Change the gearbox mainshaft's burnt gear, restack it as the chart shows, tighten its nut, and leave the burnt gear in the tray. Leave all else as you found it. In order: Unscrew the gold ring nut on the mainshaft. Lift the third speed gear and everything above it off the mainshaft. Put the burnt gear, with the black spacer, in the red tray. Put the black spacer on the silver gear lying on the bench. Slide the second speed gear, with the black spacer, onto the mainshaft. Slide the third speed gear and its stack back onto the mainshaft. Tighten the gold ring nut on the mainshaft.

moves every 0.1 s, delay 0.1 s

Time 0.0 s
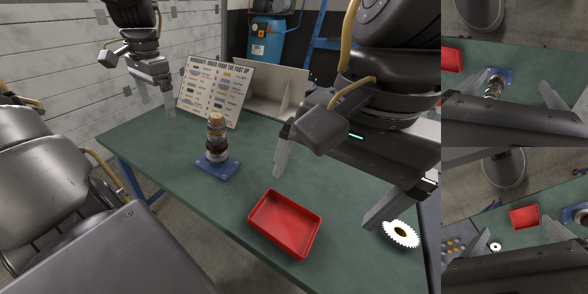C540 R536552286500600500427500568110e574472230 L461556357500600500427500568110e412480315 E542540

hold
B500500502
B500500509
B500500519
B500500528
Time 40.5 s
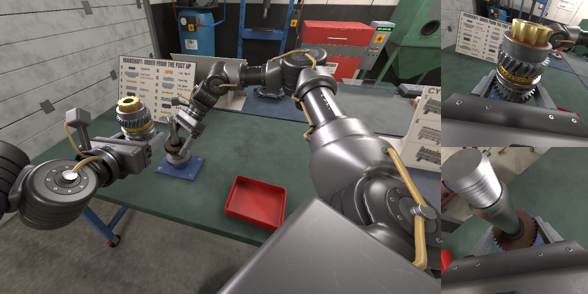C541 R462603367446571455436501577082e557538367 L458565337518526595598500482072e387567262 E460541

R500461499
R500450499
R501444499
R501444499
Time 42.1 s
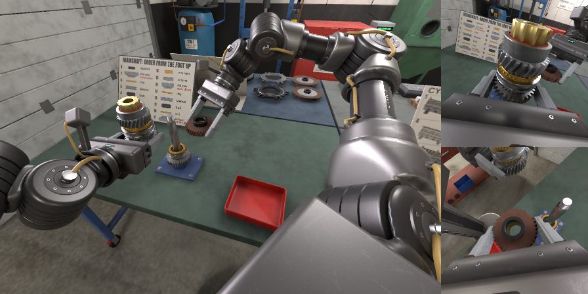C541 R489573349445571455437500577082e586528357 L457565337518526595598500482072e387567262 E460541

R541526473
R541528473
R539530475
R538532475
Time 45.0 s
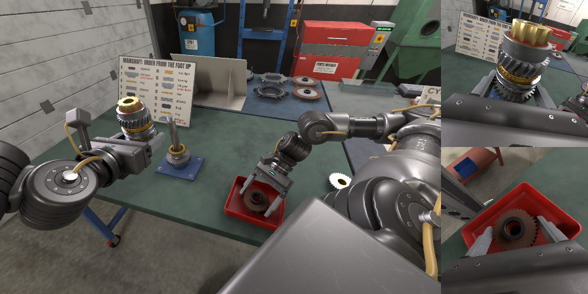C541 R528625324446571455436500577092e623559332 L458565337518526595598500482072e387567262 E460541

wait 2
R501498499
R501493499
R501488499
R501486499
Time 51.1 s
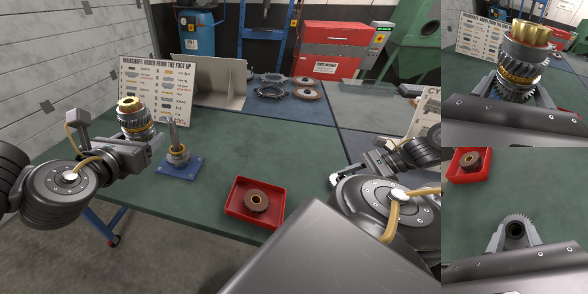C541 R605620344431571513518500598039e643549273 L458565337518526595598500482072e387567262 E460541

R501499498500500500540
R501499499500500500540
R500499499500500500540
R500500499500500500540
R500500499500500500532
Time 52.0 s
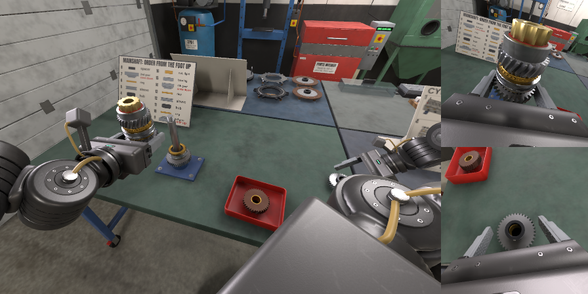C541 R605620344431571513518500598096e643549274 L458565337518526595598500482072e387567262 E460541

R500505498
R500511499
R500513499
R500512499
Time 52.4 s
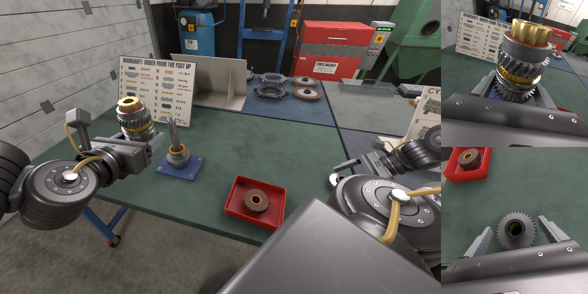C541 R605623343431571513518500598096e643550274 L458565337518526595598500482072e387567262 E460541

R500507499
Re501505500
hold
R500499499501500500460
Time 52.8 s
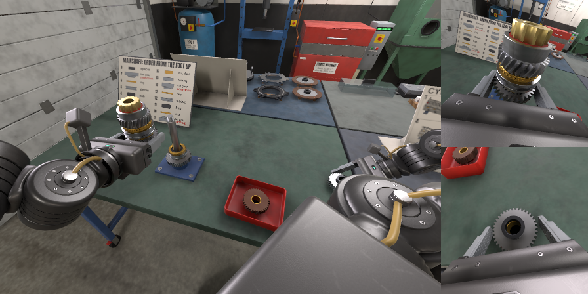C541 R605626343431571513518500598096e643553274 L458565337518526595598500482072e387567262 E460541

R500499499501500500460
R500499499500500500460
R500499499500500500460
R500499499500500500490
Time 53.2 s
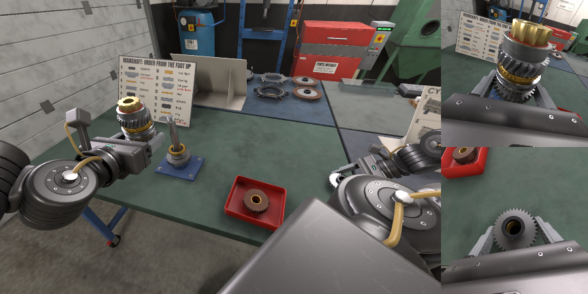C541 R605626343431571513518500598082e643553274 L458565337518526595598500482072e387567262 E460541

R500499499500500500490
R501499499500500500490
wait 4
R500495499
R499491499
R495487501
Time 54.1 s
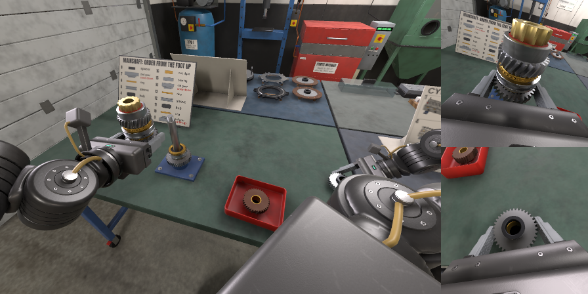C541 R605626343431571513518500598082e643553274 L458565337518526595598500482072e387567262 E460541

R490485503
R482482507
R473480510500499501500
R463479513500497501500e500506515
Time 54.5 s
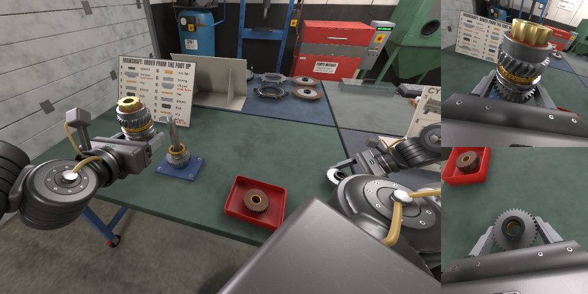C541 R601621345431571513518500598082e643552274 L458565337518526595598500482072e387567262 E460541

R457478514501496500500
R454476513501496500500
R453475511500496500500
R452474509500496501500
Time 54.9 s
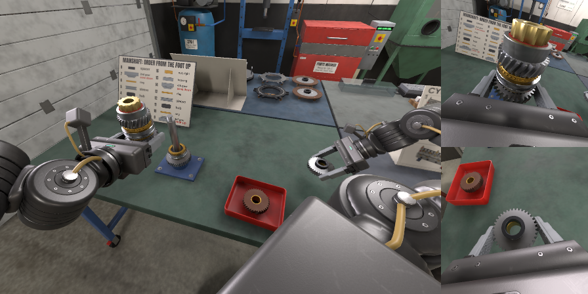C541 R583612352431571510514500599082e643553282 L458565337518526595598500482072e387567262 E460541

R452474509500496501500e494506533
R453473508501496500500
R452473507501496500500
R453474506500496501500
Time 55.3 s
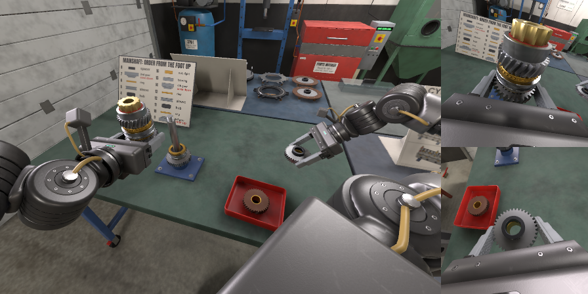C541 R562602357431572505508500600082e640555297 L458565337518526595598500482072e387567262 E460541

R452472506500496501500
R452472505501496501500
R452473504501496501500
R453473503500497500500
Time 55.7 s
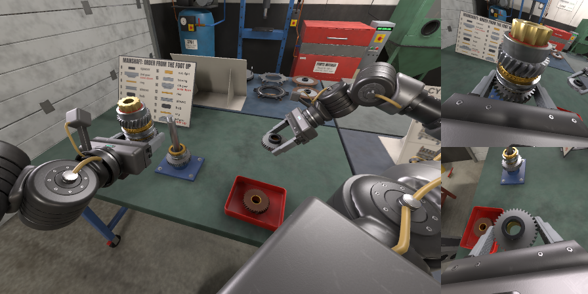C541 R541592360430572501502500600082e634553315 L458565337518526595598500482072e387567262 E460541

R452473504500497500500
R451473503500496501500
R452474502501496501500
R452474502501496501500
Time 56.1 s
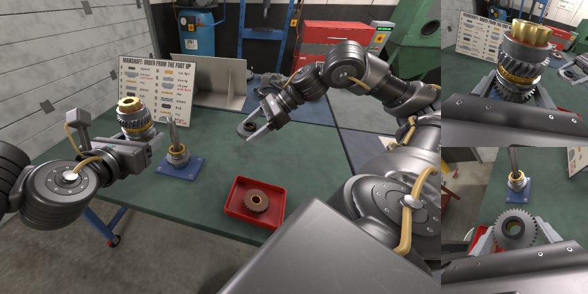C541 R521582363430572497496501600082e621550334 L458565337518526595598500482072e387567262 E460541

R452475502500496501500
R451476502500496501500e454487533
R450477502501496501500e452484529
R449478501501496501500
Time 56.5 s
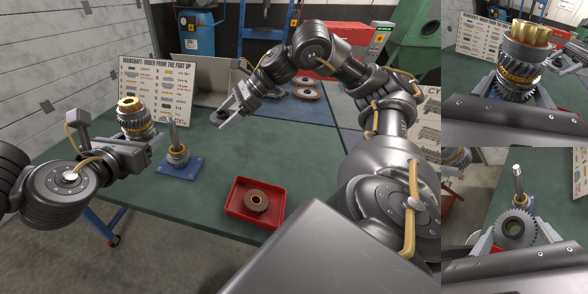C541 R499573365430571493490501600082e602546351 L458565337518526595598500482072e387567262 E460541

R450480501500497501500
R451483502500497501500
R453486502
R460492502501499501500
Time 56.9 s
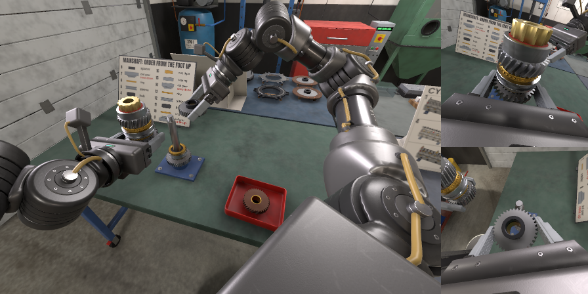C541 R477565367431571489485501599082e581540362 L458565337518526595598500482072e387567262 E460541

R468498502
R479502501
R488503500
R496502500
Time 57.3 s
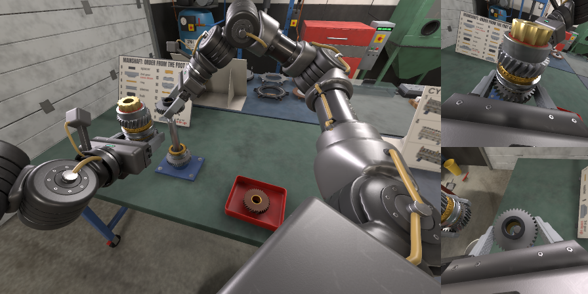C541 R462565368431571489484500599082e567539365 L458565337518526595598500482072e387567262 E460541

hold
R502497498
hold
hold
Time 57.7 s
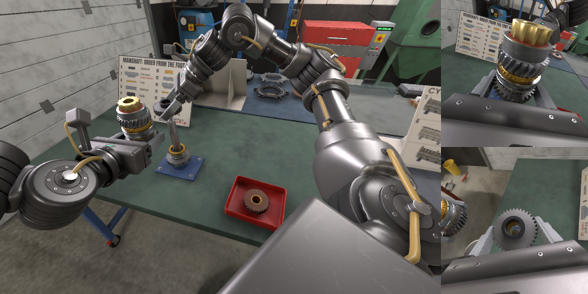C541 R461566369430571489484500599082e566539365 L458565337518526595598500482072e387567262 E460541

hold
R502496497
R502495496
hold
hold
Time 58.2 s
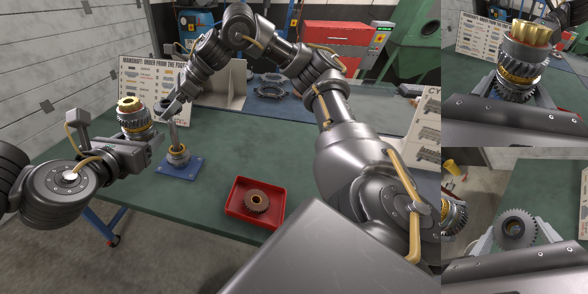C541 R461566368430571489484500599082e566539365 L458565337518526595598500482072e387567262 E460541

hold
R501504499
R501512499
R502517498
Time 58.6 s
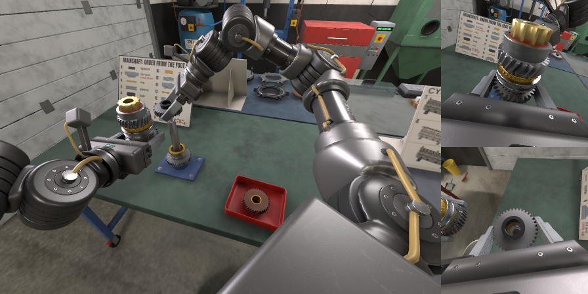C541 R461568368430571489484500599082e566540366 L458565337518526595598500482072e387567262 E460541

R502518498
R502518498
R502519498
R501522498
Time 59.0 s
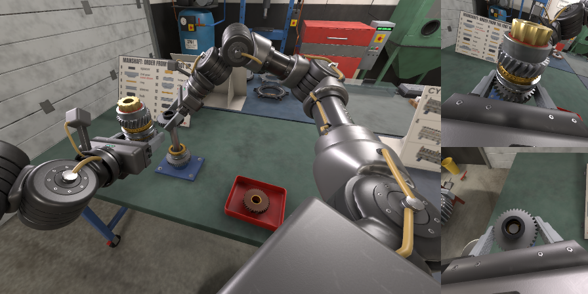C541 R461577368430571489484500599082e567545366 L458565337518526595598500482072e387567262 E460541

R501526498e506513500
R501533498e506516500
R501536498e505518499
R501534498e504517500
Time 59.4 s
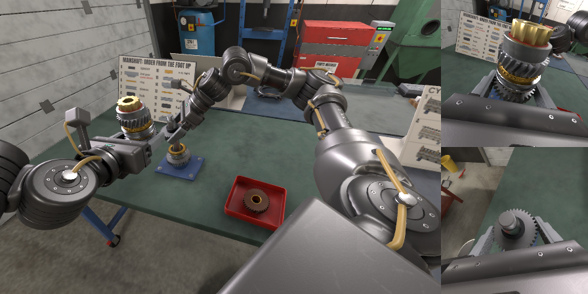C541 R461591368430571489484500599082e569551366 L458564337518526595598500482072e387567262 E460541

R501527498e502515500
R501518498e501510500
R501510498e501504500
R501504498
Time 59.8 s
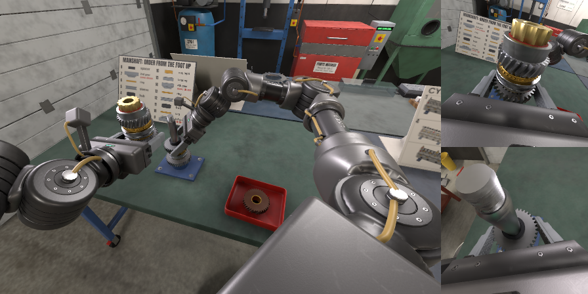C541 R461603368430571489484500599082e570558365 L458565337518526595598500482072e387567262 E460541

hold
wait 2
R501500498500500499516
hold
hold
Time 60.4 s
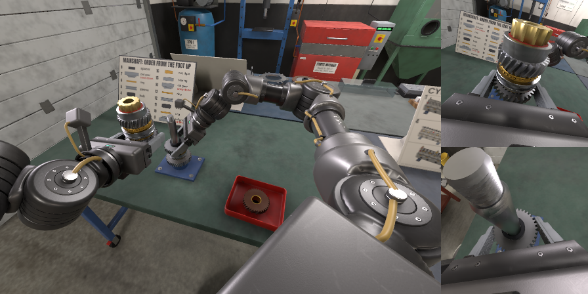C541 R461604368430570489484500599082e571558365 L458565337518526595598500482072e387567262 E460541

hold
hold
hold
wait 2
R506496500 L501496502
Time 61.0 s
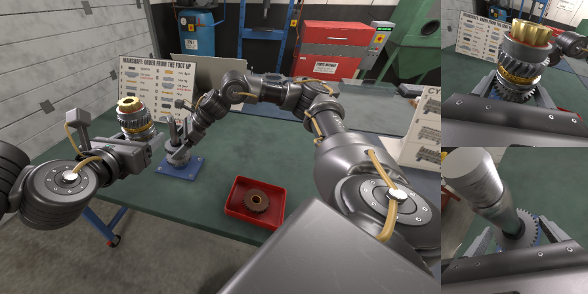C541 R461604368430571489484500599098e570558366 L458565337518526595598500482072e387567262 E460541

R515492501 L503496510
R523490503501499500500 L505496521
R525490503503497499500 L507496531
R525488503506494496500 L508496537
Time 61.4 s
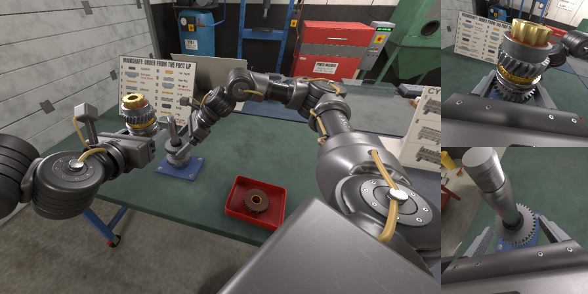C541 R467602369431571489484499599098e576557365 L459565342518527595598500482072e389571263 E460541

R526484503509490494500 L507495540
R527479504511488492500 L507495540
R526475503512488492500 L508495539
R524472502511487492500 L508495533
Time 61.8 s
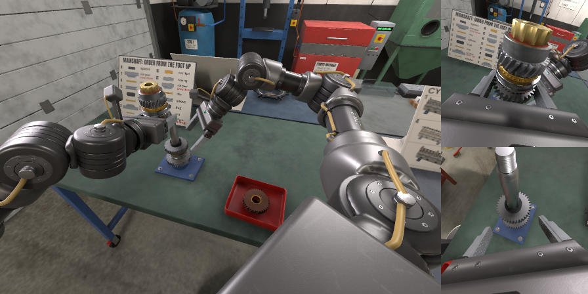C541 R478595371438578489471489595098e580551363 L462565360517527595598500482072e397574268 E460541

R522470502511486491500e495470499 L506496525
R518468501511486491500e492461497 L504499514
R515467500510486491500e490459496 L502504505
R513465499509486491500e488458494 L502504499
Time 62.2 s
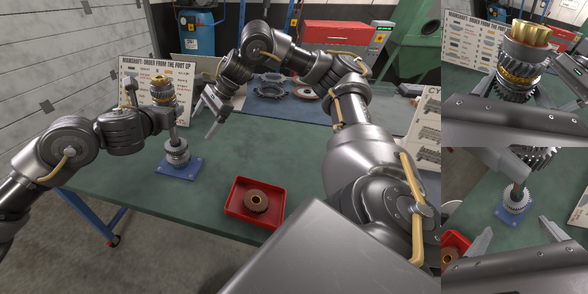C541 R487584372449586492451480585098e579538362 L464566373517527595598500482072e402573271 E460541

R512465500509486491500e486457492
R510470500508487492500e487461491 L501496497
R507476500506490494500e489467491
R504486499503494496500e493479494
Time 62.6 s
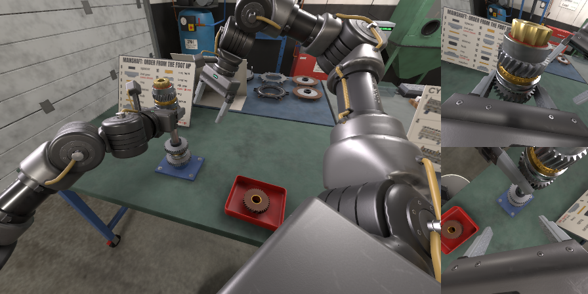C541 R492570373462592494432477570098e575521359 L464568374517526595598500482072e402574271 E460541

R502493498
hold
hold
hold
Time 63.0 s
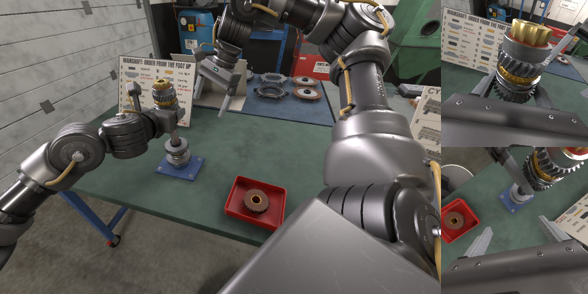C541 R493567374466594494428478566098e573516357 L464569374518526595598500482072e402575271 E460541

hold
R500499498
R499499498 L500494497
hold
R500499498
hold
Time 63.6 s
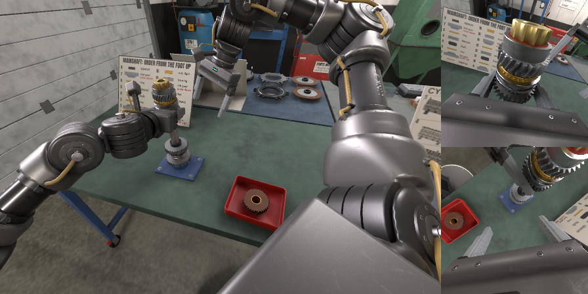C541 R493567374466594494428478566098e573516357 L464568373518526595598500482072e402574271 E460541

hold
L502503497
L502511497
L501517497
R499498498501500499463 L500518498
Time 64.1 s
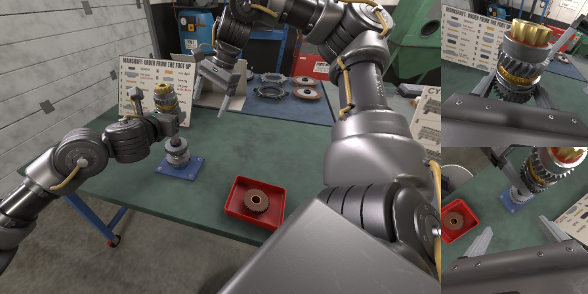C541 R493567374466594494428478566098e573516357 L465573373518526595598500482072e402576270 E460541

R495497497502497498500e492490497 L500521498
R489495495503494497500e484481495 L500524497
R481493494504490494500e472472492 L500527497
R475492493505487492500e461466488 L500525497
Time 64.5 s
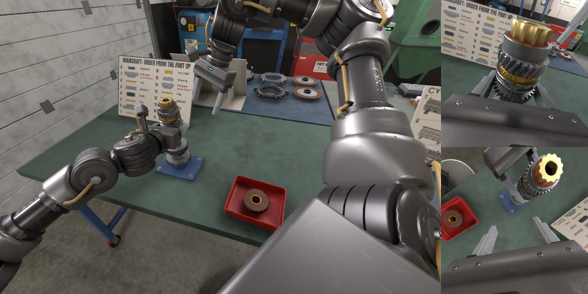C541 R489566373470595495423479561068e569512356 L465584373517526595598500482072e401582268 E460541

R472493493506485491500e455465484 L500520497
R472494493506484491500e452467481 L500514497
R472496493505484491500e451471479 L500508497
R472499493504485492500e450478479 L500507497
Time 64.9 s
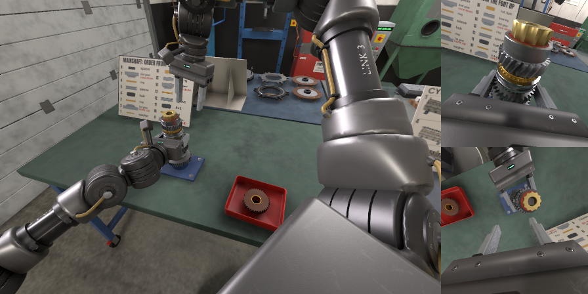C541 R478564371484599497409486540061e550498350 L465594373518526595598500482072e401587266 E460541

R473503493504485491500 L500502497
R475505493503486492500
R479505494502489494500
R486504496502492495500
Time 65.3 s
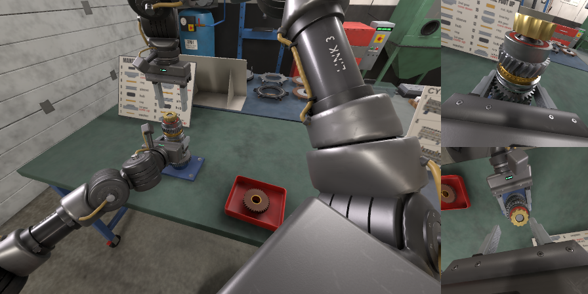C541 R466566369497600499402497519061e529491342 L465596374518526595598500482072e401589265 E460541

R493502497e485497492
R498500497500498500500
R501498498
R501498499500500500500
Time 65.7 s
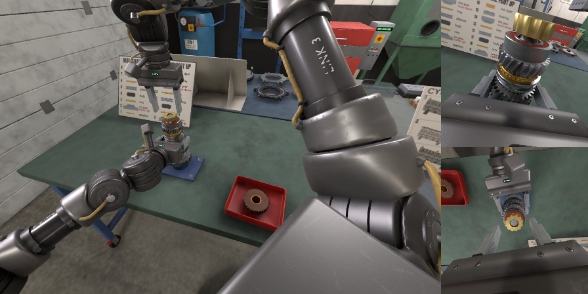C541 R463567368500600500401500513061e521491339 L465596373518526595598500482072e401589265 E460541

hold
hold
R501499498
hold
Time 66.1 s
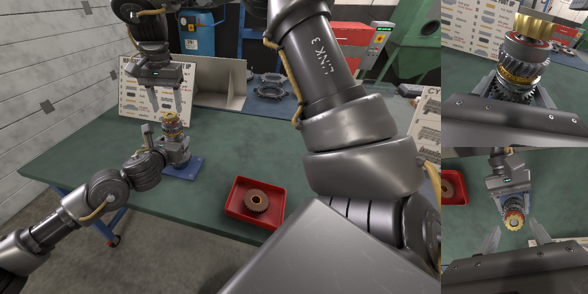C541 R463567368500600500401500513061e521491339 L465596373518526595598500482072e401589265 E460541

R501502499501500500490 L500500498500500500522
R500509499
R501514499500500500500 L500499498
R501516500
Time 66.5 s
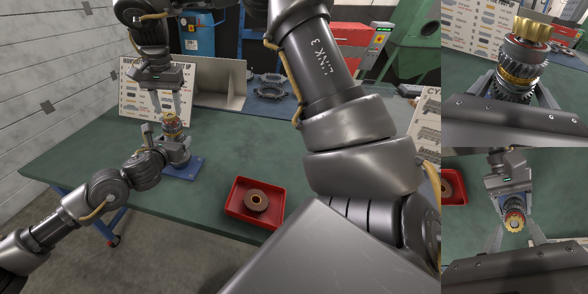C541 R463569369500600500401500513051e521492341 L465595374518526595598500482089e401589266 E460541

R501512501 L499501495
R500506500 L497499484
R499501499500500500476 L495495470
L493492458
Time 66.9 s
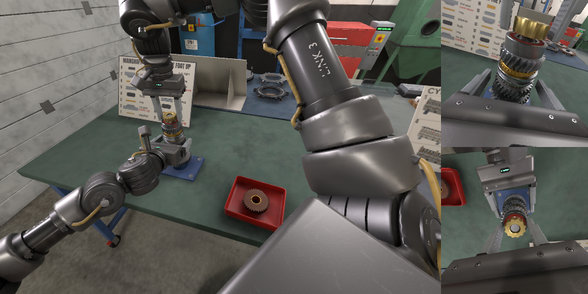C541 R464574369500600500401500514051e522494343 L464595369518526595598500482094e399589264 E460541

L491491451
L491491450
L493492457
L495494468
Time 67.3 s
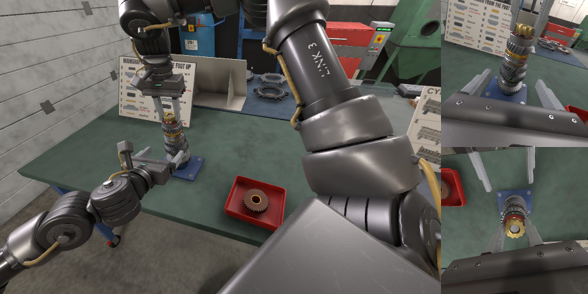C541 R464574369500600500401500513040e521494343 L460591349518526595598500482094e389591255 E460541

L497497480
L498499492
hold
L500500500
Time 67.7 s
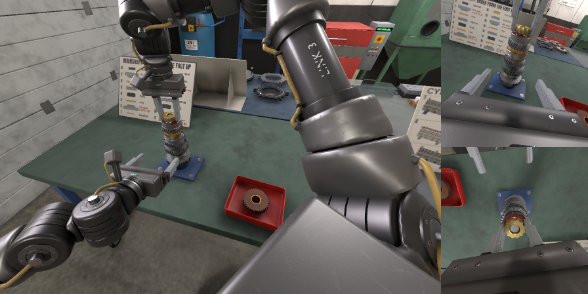C541 R464574369500600500401500513040e521494343 L459590342518526595598500482094e384591251 E460541

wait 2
R501500500
R501500501 L500501501
R501501502 L500502502
hold
